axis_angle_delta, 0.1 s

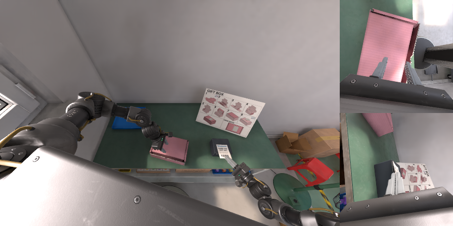R 455 -266 868, 66 73 -15, 17 4 98, 0. L 393 134 908, 1 -36 -93, -100 -3 0, 47. Base. Camera 124 22 1626, 60 18 -78, 29 -96 0

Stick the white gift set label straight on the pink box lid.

right position: -2.4 -0.1 2.9; rotation: -0.42 0.54 0.73 0.1; gripper: 0.0
left position: 3.0 1.8 1.9; rotation: -1.00 0.01 0.02 1.5; gripper: 1.4
base: 0.0 0.0 0.0
